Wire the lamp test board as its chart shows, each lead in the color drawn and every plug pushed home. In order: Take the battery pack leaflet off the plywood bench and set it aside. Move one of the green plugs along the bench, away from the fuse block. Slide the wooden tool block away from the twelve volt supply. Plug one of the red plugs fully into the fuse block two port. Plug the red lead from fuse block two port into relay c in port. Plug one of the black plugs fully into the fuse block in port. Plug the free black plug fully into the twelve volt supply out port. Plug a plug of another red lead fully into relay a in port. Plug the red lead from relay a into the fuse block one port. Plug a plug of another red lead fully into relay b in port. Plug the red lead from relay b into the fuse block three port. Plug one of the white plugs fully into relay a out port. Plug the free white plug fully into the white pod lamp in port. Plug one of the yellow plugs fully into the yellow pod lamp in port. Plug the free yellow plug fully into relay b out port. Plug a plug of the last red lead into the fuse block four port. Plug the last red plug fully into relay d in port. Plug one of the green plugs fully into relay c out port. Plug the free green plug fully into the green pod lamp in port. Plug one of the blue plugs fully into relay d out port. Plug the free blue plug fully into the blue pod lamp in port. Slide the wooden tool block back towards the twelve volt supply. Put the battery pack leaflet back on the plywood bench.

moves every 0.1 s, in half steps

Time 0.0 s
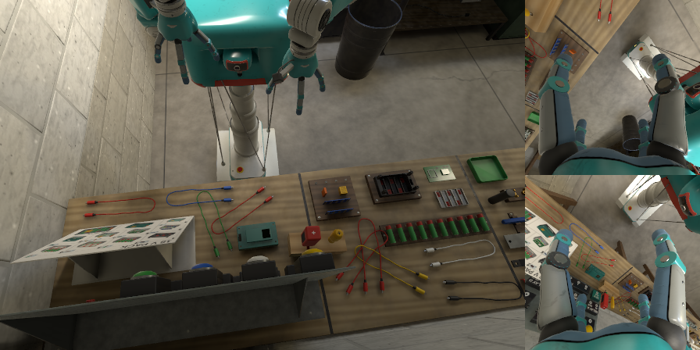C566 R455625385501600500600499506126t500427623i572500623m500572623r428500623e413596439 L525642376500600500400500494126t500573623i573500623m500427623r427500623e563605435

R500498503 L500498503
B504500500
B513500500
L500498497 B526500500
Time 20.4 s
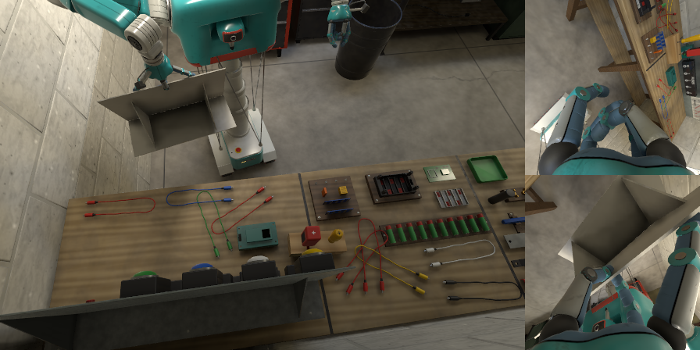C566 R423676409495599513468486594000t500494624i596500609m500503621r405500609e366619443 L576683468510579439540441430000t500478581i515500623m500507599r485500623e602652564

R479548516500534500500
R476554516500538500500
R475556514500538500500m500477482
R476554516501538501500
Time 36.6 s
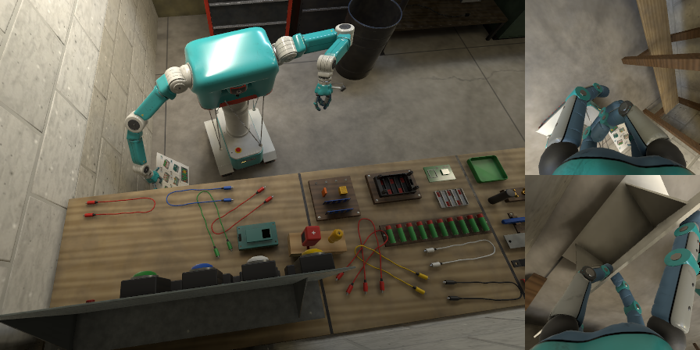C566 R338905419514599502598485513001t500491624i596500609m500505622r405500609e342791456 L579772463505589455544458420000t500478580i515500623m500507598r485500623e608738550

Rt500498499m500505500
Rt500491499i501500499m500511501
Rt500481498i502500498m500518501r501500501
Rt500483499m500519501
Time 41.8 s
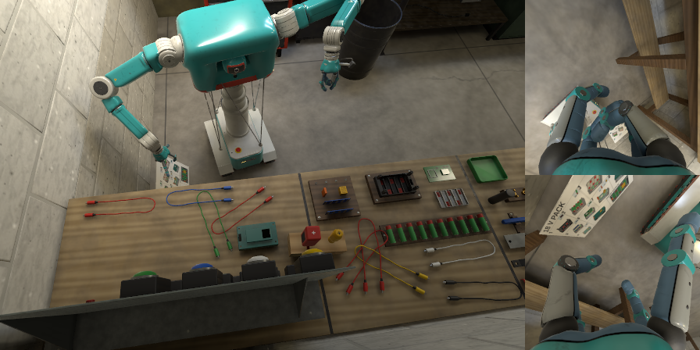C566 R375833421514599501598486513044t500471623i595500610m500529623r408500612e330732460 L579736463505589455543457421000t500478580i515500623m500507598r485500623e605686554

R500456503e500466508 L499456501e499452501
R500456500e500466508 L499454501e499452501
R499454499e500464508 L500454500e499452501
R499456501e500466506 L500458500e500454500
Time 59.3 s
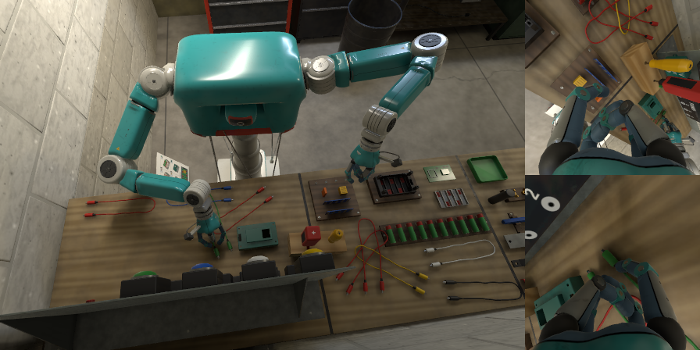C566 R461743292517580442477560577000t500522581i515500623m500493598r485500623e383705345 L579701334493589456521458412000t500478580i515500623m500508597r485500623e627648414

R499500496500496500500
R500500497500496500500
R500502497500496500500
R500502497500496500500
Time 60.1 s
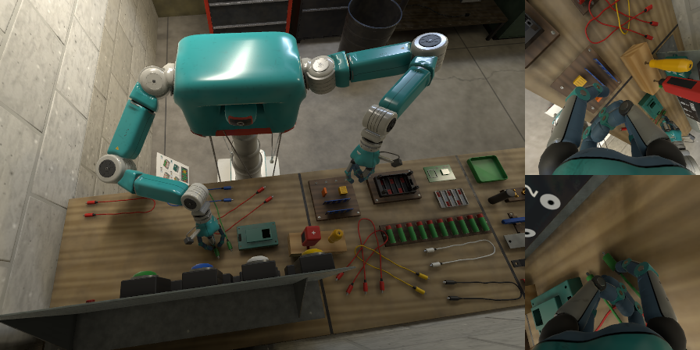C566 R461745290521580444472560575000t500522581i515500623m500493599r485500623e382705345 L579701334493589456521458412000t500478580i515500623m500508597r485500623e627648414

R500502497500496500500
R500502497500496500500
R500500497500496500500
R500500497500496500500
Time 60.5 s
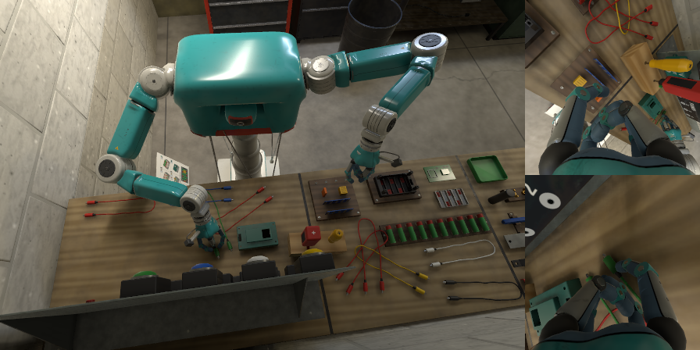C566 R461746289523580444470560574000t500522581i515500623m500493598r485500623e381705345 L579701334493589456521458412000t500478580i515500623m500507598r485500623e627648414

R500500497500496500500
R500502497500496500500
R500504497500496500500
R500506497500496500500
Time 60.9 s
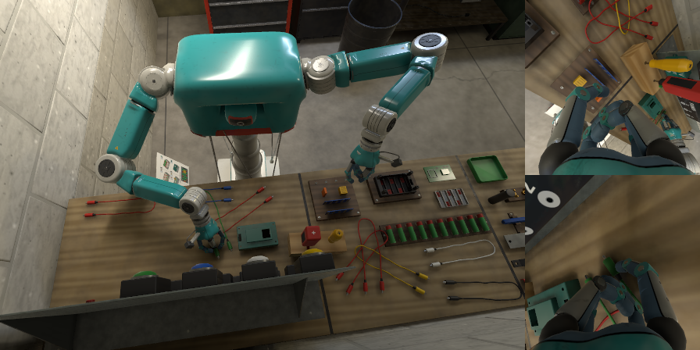C566 R461747288524580445468560573000t500522581i515500623m500493599r485500623e381705345 L579701334493589456521458412000t500478580i515500623m500508598r485500623e627648414

R500506500
R500508500
R501508501
R500506503
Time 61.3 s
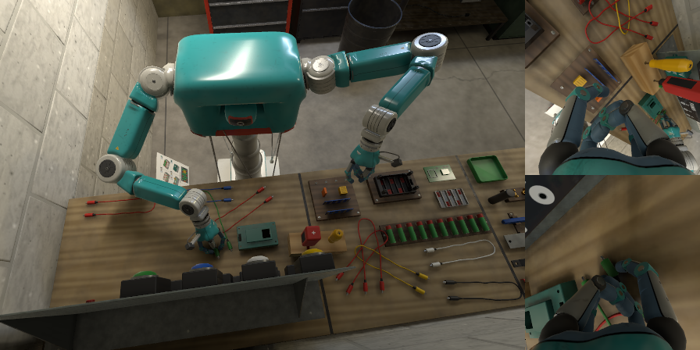C566 R461749287525580445467560573000t500522580i515500623m500493598r485500623e381705346 L579701334493589456521458412000t500478580i515500623m500508597r485500623e627648414

R499498501
hold
hold
Ri500500499
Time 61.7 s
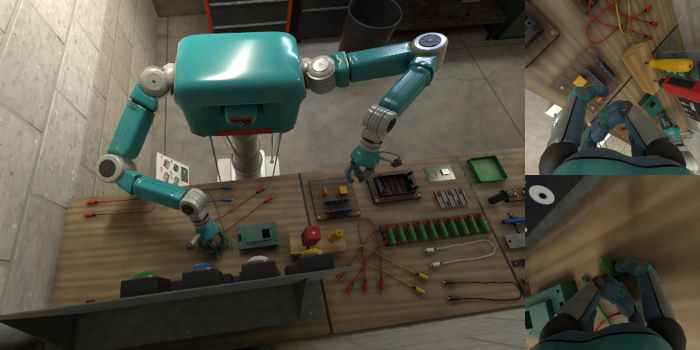C566 R461749287525580445467560573000t500522581i515500623m500493599r485500623e381705346 L579701334493589456521458412000t500478580i515500623m500507598r485500623e627648414

hold
hold
Ri491500499r498500500
Ri486500495r511500498
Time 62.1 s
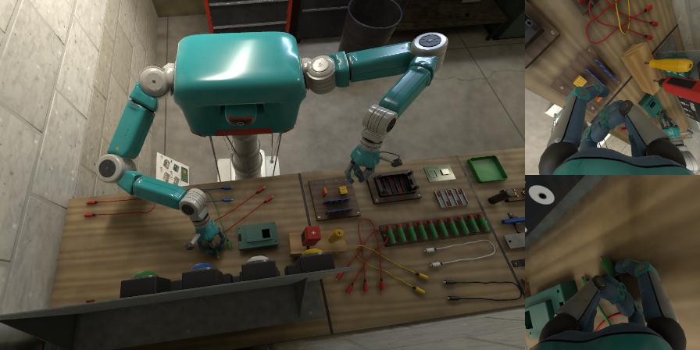C566 R461749287525580445467560573000t500522581i513500622m500493599r485500623e381705346 L579701334493589456521458412000t500478580i515500623m500508597r485500623e627648414

Ri485500494r516500494
Ri484500491
Ri483500489r514500493
hold
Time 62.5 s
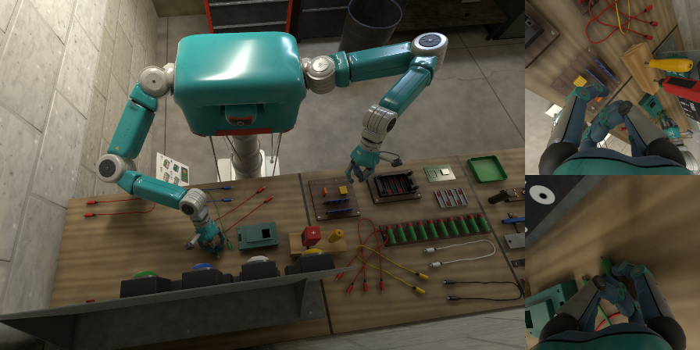C566 R461748287525580445467560573000t500522581i508500622m500493598r487500624e381705346 L579701334493589456521458412000t500478580i515500623m500507598r485500623e627648414

hold
hold
R501498501
hold
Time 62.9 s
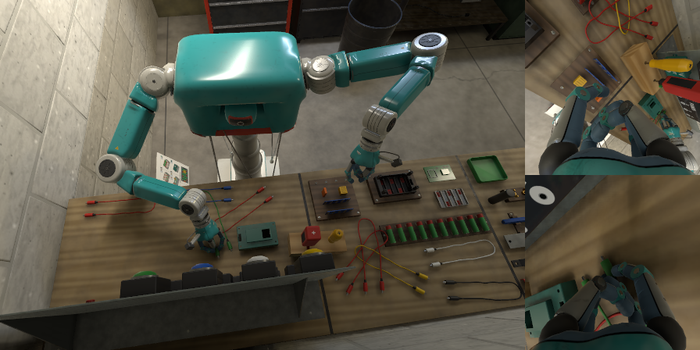C566 R461748287525580445467560573000t500522581i507500621m500493599r486500624e381705346 L579701334493589456521458412000t500478580i515500623m500508598r485500623e627648414

hold
R499476501
R494452500500502500500
R473440490500510500500
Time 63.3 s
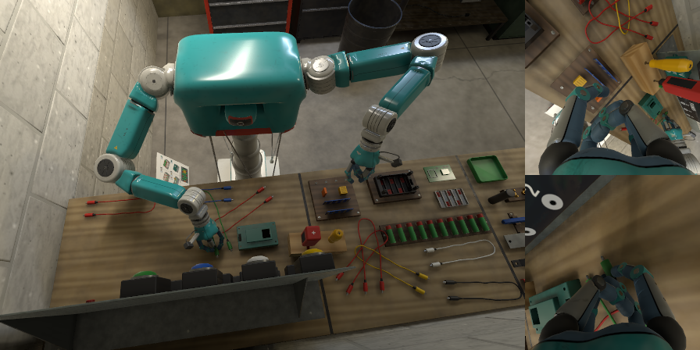C566 R460744287525580445468560573000t500522580i506500620m500493598r485500625e380703345 L579701334493589456521458412000t500478580i515500623m500508597r485500623e627648414

R446444484500518500500
R426452478500526500500
R416458474500528500500
R411454474499528501500
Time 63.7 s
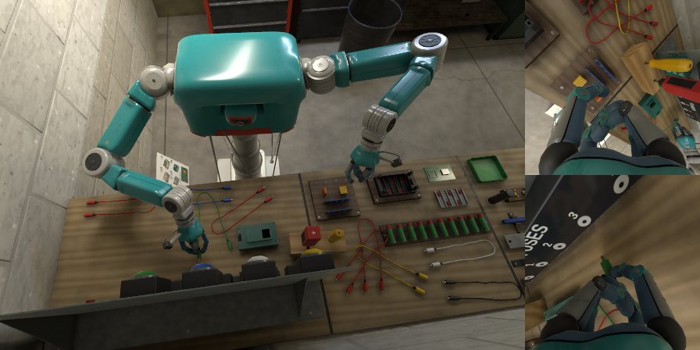C566 R448735283516580442479560577000t500522581i506500620m500493599r485500625e374697347 L579701334493589456521458412000t500478580i515500623m500507598r485500623e627648414

R411446477497526500500
R414436483496522499500
R415430487494520500500
R419424488493516501500
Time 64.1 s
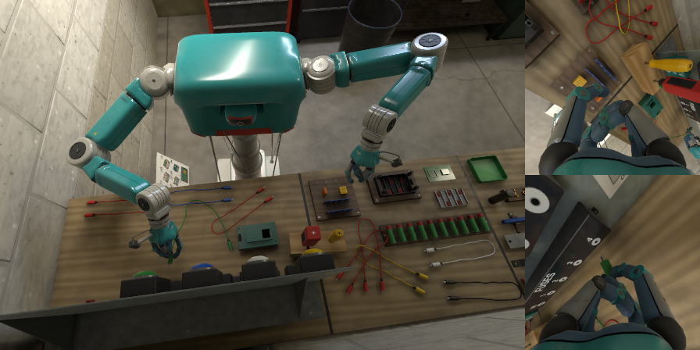C566 R427721278505578438494562578000t500522580i506500620m500493599r485500625e364690351 L579701334493589456521458412000t500478580i515500623m500508597r485500623e627648414

R421420490493514501500e462452524
R424418492492514500500e462450527
R426418492492512500500
R429416495492510500500
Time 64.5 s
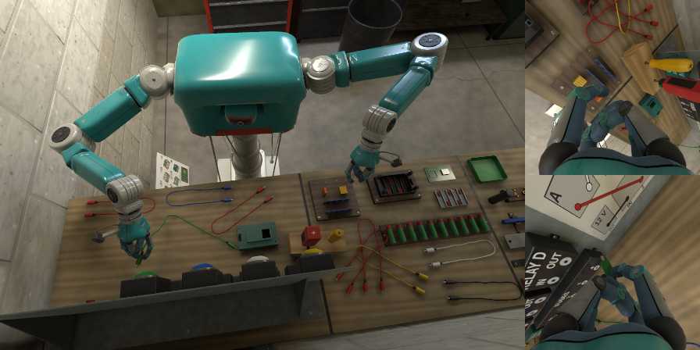C566 R412707276499575434501566575000t500522580i506500620m500493598r485500625e356680357 L579701334493589456521458412000t500478580i515500623m500507598r485500623e627648414

R433410497489508500500
R439406499487506502500
R441404501487506502500
R443406501486506500500
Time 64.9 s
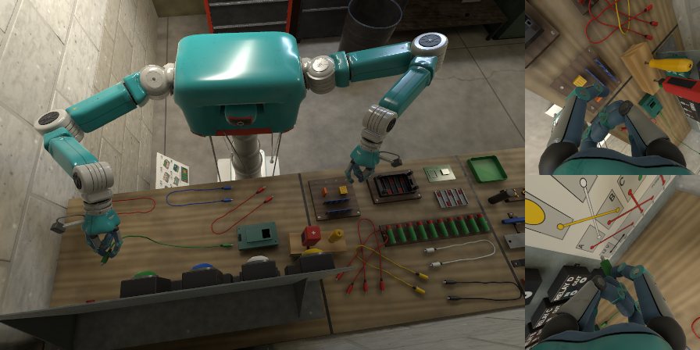C566 R398687275495569428504572569000t500522581i506500620m500493599r485500625e351671363 L579701334493589456521458412000t500478580i515500623m500508598r485500623e627648414

R443404501484504502500
R442404502484504502500
R445406502487506502500
R449414501487506502500
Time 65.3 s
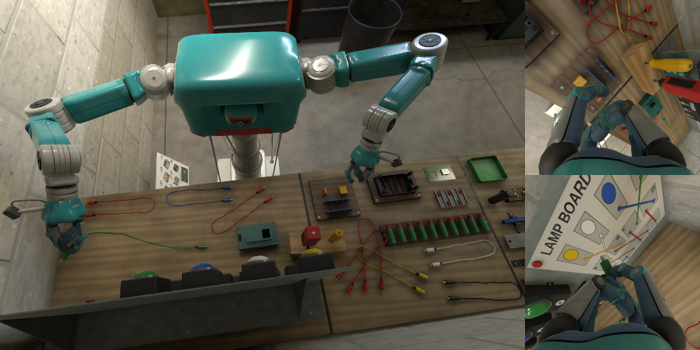C566 R384665275491560421506580560000t500522580i506500620m500493598r485500625e348664369 L579701334493589456521458412000t500478580i515500623m500508597r485500623e627648414

R458426501489504500500
R467446502492502500500
R480464503
R490482502497502500500
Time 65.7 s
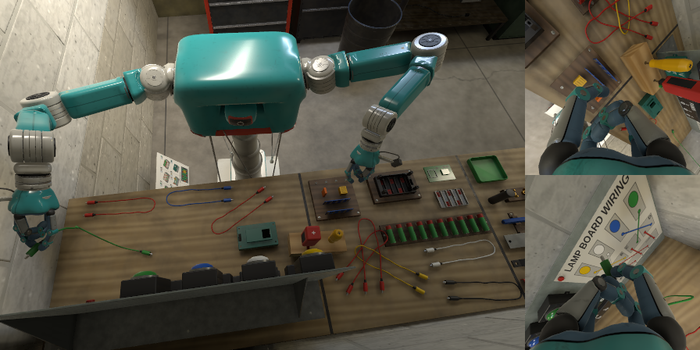C566 R377653275490555417507583555000t500522580i506500620m500493599r485500625e347660371 L579701334493589456521458412000t500478580i515500623m500507598r485500623e627648414

R496490501
R499494501499500501500
hold
hold
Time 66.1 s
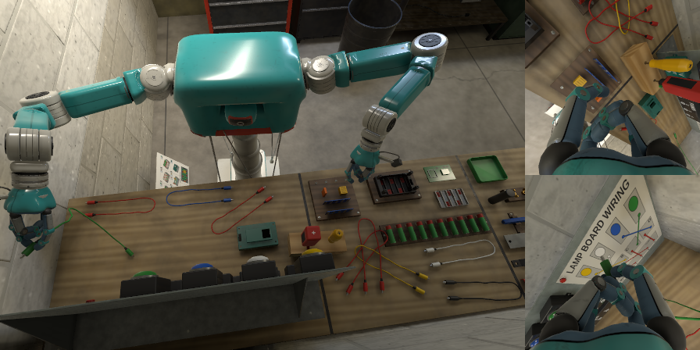C566 R376652275489554417507584554000t500522580i506500620m500493598r485500625e347660371 L579701334493589456521458412000t500478580i515500623m500508597r485500623e627648414

hold
hold
hold
hold
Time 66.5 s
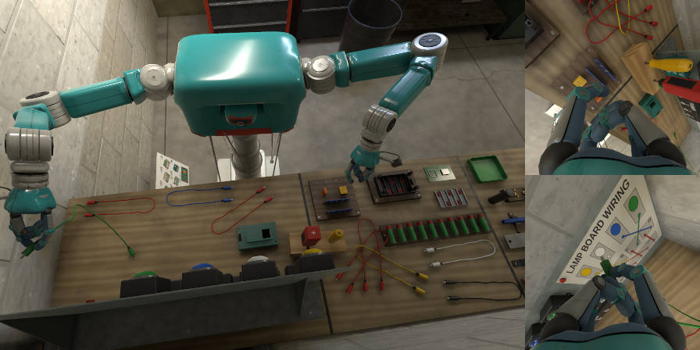C566 R376652275489554417507584554000t500522580i506500620m500493598r485500625e347660371 L579701334493589456521458412000t500478580i515500623m500507598r485500623e627648414

hold
hold
hold
hold
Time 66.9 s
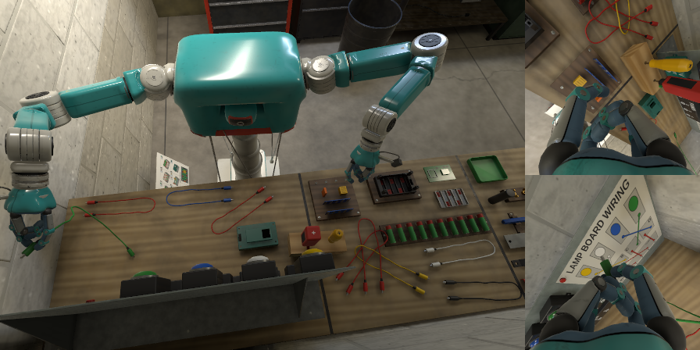C566 R376652275489554417507584554000t500522580i506500620m500493599r485500625e347660371 L579701334493589456521458412000t500478580i515500623m500508598r485500623e627648414

hold
hold
hold
R501500501503492500500
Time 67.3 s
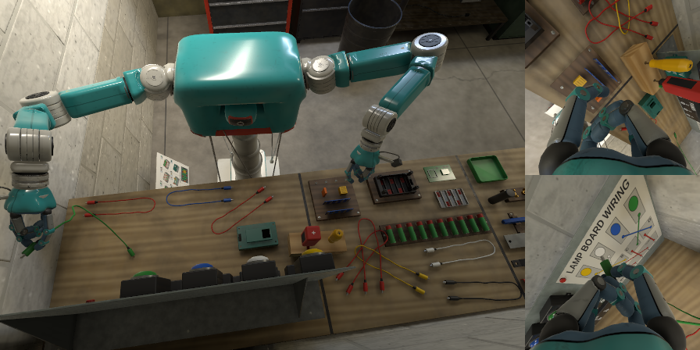C566 R376652275489554417507584554000t500522580i506500620m500493598r485500625e347660371 L579701334493589456521458412000t500478580i515500623m500508597r485500623e627648414

R504502501503482500500
R504504501504474501500
R506506503507468501500
R507508504507466501500
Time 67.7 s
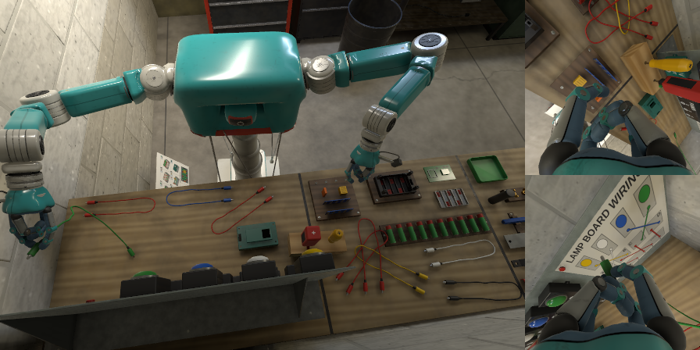C566 R378653275503558418496582557000t500522580i506500620m500493599r485500625e346661373 L579701334493589456521458412000t500478580i515500623m500507598r485500623e627648414

R506506503504466501500
R507504501504466501500
R507506501506466500500
R509506503506466500500
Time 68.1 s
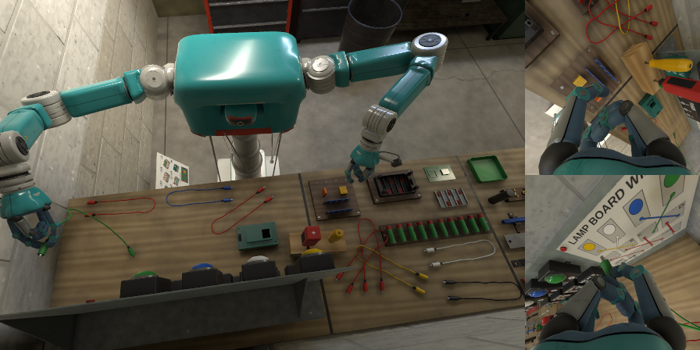C566 R380655276523561424481580558000t500522580i506500620m500493598r485500625e346662373 L579701334493589456521458412000t500478580i515500623m500508597r485500623e627648414

R509508503507466501500
R507508501506464503500
R508508500506464503500
R508512500506466503500
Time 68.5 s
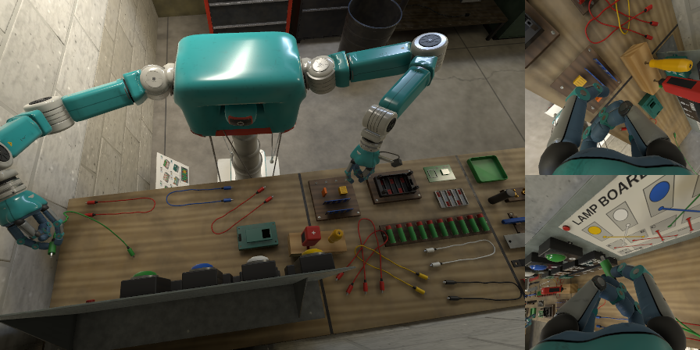C566 R382658276541564435465577554000t500522580i506500620m500493598r485500625e348664369 L579701334493589456521458412000t500478580i515500623m500507598r485500623e627648414

R508516500504466504500
R507520499504466504500
R508524497504466504500
R508526497504466504500
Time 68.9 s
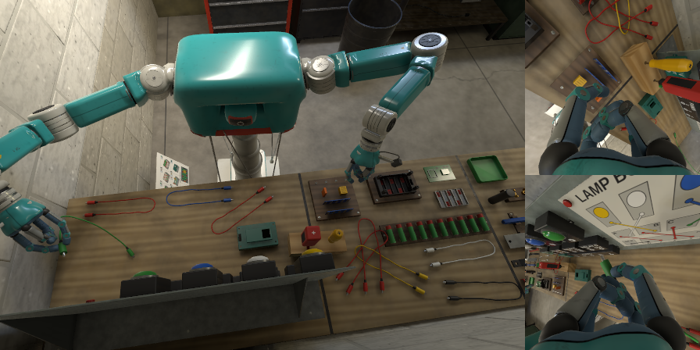C566 R384662276554567449451574546000t500522580i506500620m500493599r485500625e352666363 L579701334493589456521458412000t500478580i515500623m500508598r485500623e627648414

R508526497503466506500
R508526497501466504500
R510526496501466504500
R510528496503468506500
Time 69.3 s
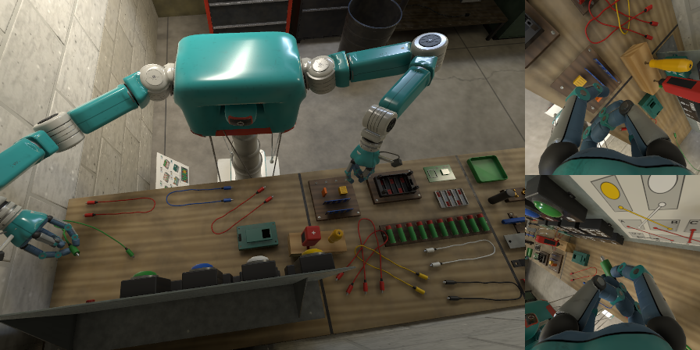C566 R386668275562570463440572535000t500522580i506500620m500493598r485500625e357667356 L579701334493589456521458412000t500478580i515500623m500508597r485500623e627648414

R510528496503466506500
R508528497503466506500
R510532496503466506500
R513548496501466507500
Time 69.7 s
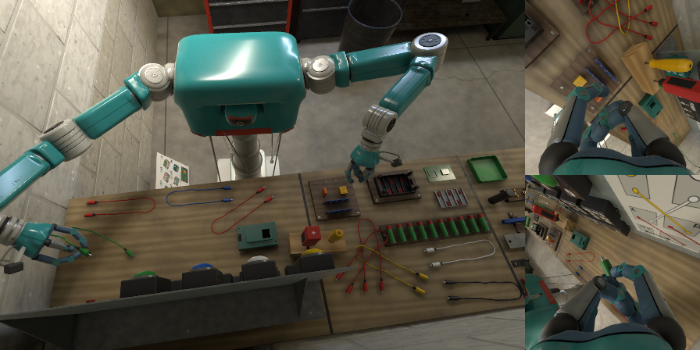C566 R388676274566573483429568517000t500522580i506500620m500493599r485500625e366665348 L579701334493589456521458412000t500478580i515500623m500507598r485500623e627648414

R515562493501468507500
R514576491502470510500
R514584491502474510500
R513588493500482508500
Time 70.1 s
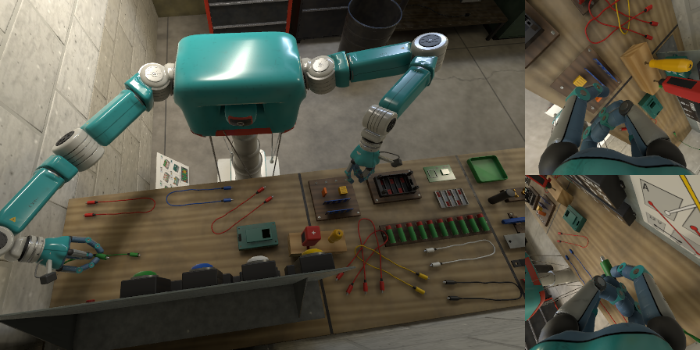C566 R391692273563577499423563501000t500522580i506500620m500493598r485500625e376667342 L579701334493589456521458412000t500478580i515500623m500508597r485500623e627648414

R510588493500490506500
R507588493500500506500
R506586491499510504500
R501584493499518501500
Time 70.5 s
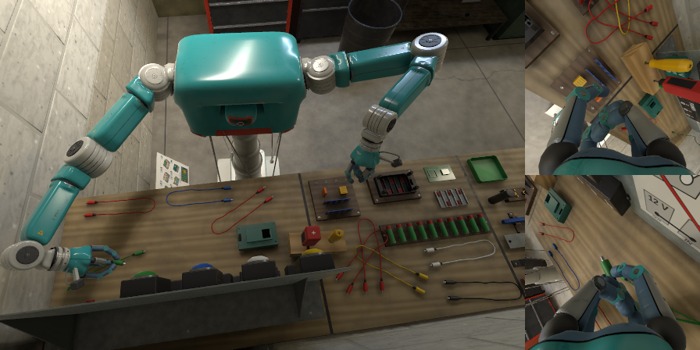C566 R393712271560580500420560501000t500522580i506500620m500493598r485500625e376677341 L579701334493589456521458412000t500478580i515500623m500507598r485500623e627648414

R500582494500522500500
R500580494500524500500
R501578496500524500500
R500572497500518500500
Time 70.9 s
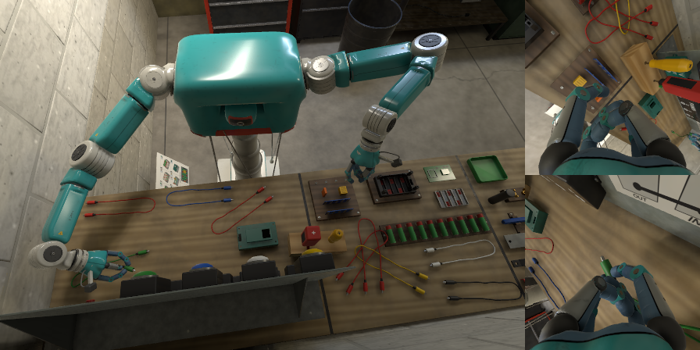C566 R393730269559580490421560514000t500522580i506500620m500493599r485500625e371689346 L579701334493589456521458412000t500478580i515500623m500508598r485500623e627648414

R499566499500510500500
R500548500
R500532503
R500516503
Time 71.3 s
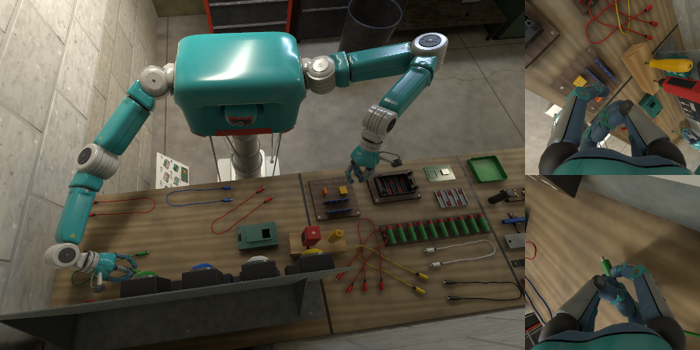C566 R393742268559580487422560518000t500522580i506500620m500493598r485500625e372694347 L579701334493589456521458412000t500478580i515500623m500508597r485500623e627648414

R499506501
R500500500
hold
hold
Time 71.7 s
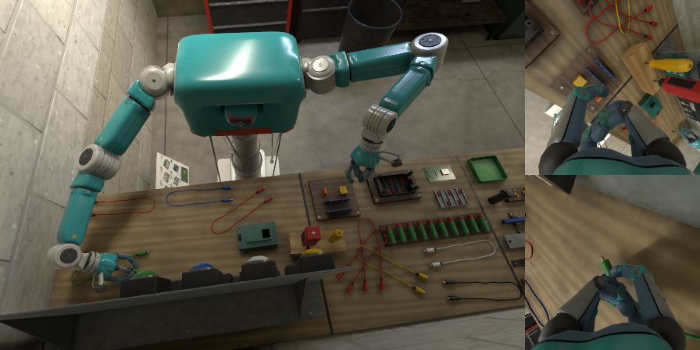C566 R393743268559580487422560518000t500522580i506500620m500493599r485500625e372695347 L579701334493589456521458412000t500478580i515500623m500508598r485500623e627648414

hold
hold
hold
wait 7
R500502500
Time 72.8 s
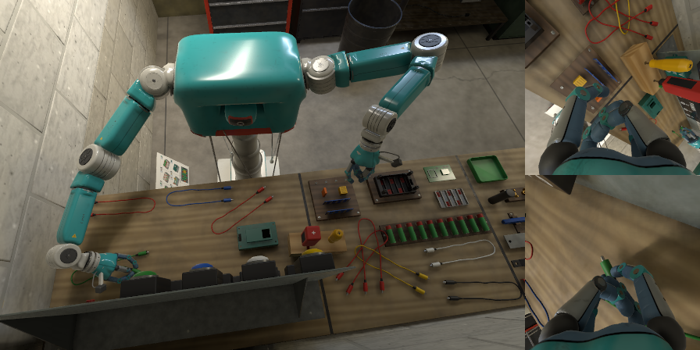C566 R393743268559580487422560518000t500522580i506500620m500493599r485500625e372695347 L579701334493589456521458412000t500478580i515500623m500508598r485500623e627648414

R499506501
R500508503
R500508503497500500500
R501508501
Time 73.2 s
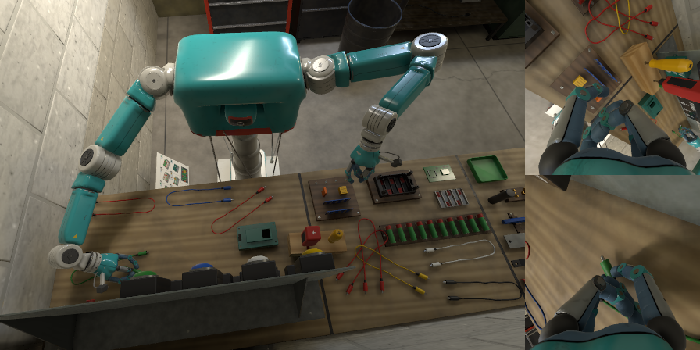C566 R393745268559580487422560517000t500522580i506500620m500493598r485500625e372696347 L579701334493589456521458412000t500478580i515500623m500508597r485500623e627648414

R499508501
R500506500
R500506500
R500506500
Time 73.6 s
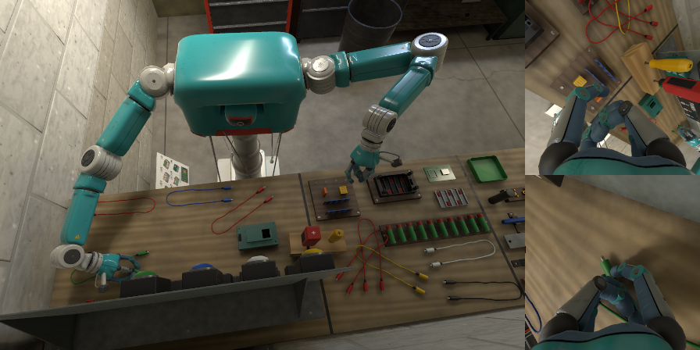C566 R393747268559580486422560517000t500522580i506500620m500493599r485500625e373696347 L579701334493589456521458412000t500478580i515500623m500507598r485500623e627648414

R499508501
R499508501
hold
R500496503
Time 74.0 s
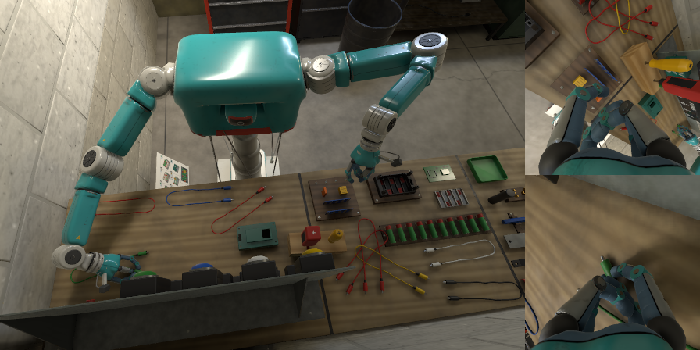C566 R393748268559580486422561517000t500522580i506500620m500493599r485500625e374697346 L579701334493589456521458412000t500478580i515500623m500508598r485500623e627648414

hold
R500498500
hold
hold
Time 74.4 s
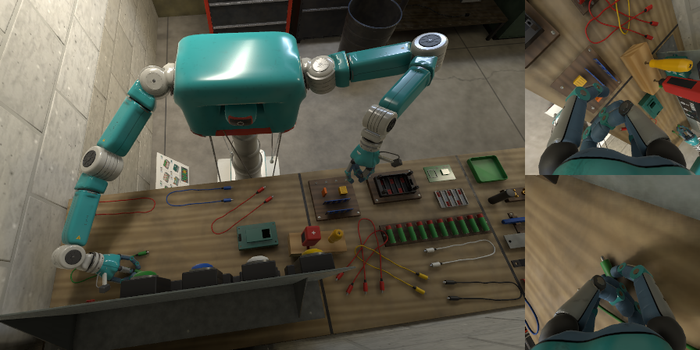C566 R393748268559580486422560517000t500522580i506500620m500493598r485500625e374697346 L579701334493589456521458412000t500478580i515500623m500508598r485500623e627648414

hold
Ri509500500r500500497
Rr497500498
Ri509500500r495500498
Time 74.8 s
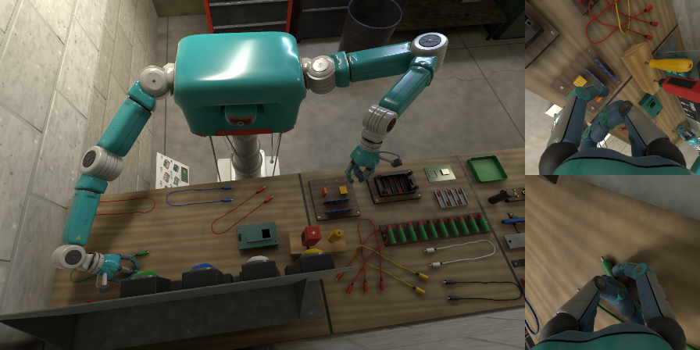C566 R393748268559580486422560517000t500522580i511500620m500493599r485500623e374697346 L579701334493589456521458412000t500478580i515500623m500508598r485500623e627648414

R500496503i510500500r497500499
Ri504500502r501500500
Ri500500503r503500501
hold
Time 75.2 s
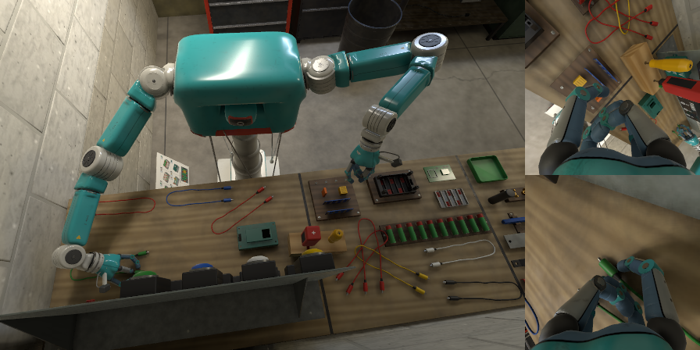C566 R393748268559580486422560517000t500522580i518500622m500493598r483500623e374697347 L579701334493589456521458412000t500478580i515500623m500508597r485500623e627648414

hold
hold
Ri499500500
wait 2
R501476501
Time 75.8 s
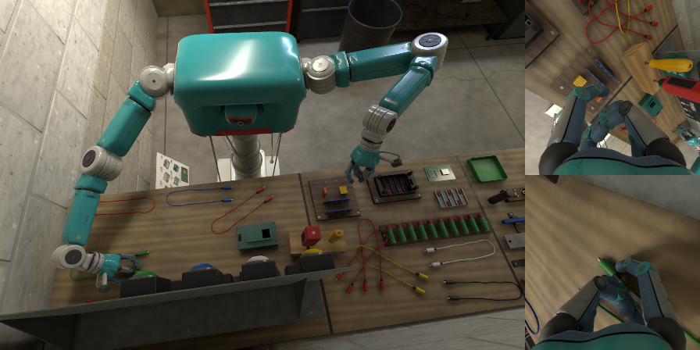C566 R393748268559580486422560517000t500522580i515500623m500493599r485500623e374697347 L579701334493589456521458412000t500478580i515500623m500507598r485500623e627648414

R507454504
R534440514501496499500
R564440526501492499500
R585442533500490500500
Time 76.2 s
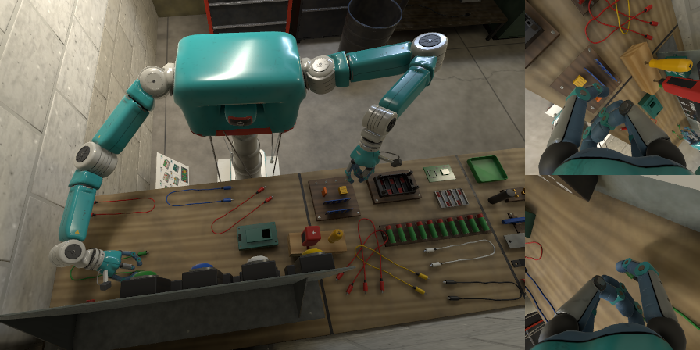C566 R398739270559580488422561516000t500522580i515500623m500493598r485500623e368695350 L579701334493589456521458412000t500478580i515500623m500508597r485500623e627648414

R591450533500490500500
R598460531500490500500
R604468526500492500500
R606478523500492500500
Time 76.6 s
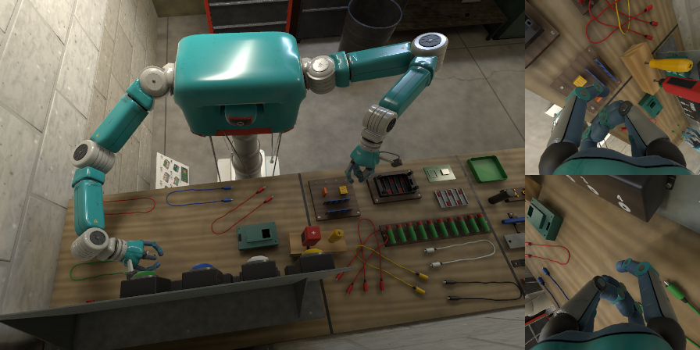C566 R418730277559580492421560510000t500522580i515500623m500493598r485500623e368694350 L579701334493589456521458412000t500478580i515500623m500507598r485500623e627648414

R608482521
R605486521501494499500
R605484521500494497500
R606486520499494499500
